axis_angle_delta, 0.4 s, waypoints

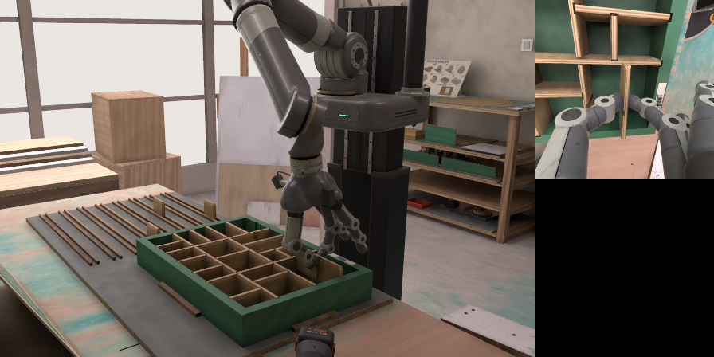R 531 289 89, -12 4 -99, -97 20 13, 2, tips 0 -14 175, 30 108 170, 0 12 177, -30 96 176. Base. Camera 1335 906 502, -71 -66 -25, -68 73 0

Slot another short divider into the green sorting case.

position: 0.0 -0.1 -1.9; rotation: -0.66 -0.57 -0.49 0.9; gripper: 0.0; thumb: 0.0 0.7 -0.2; index: 0.0 0.1 0.0; middle: 0.0 -1.1 -0.4; ring: 0.0 0.0 0.0
base: 0.0 0.0 -0.1
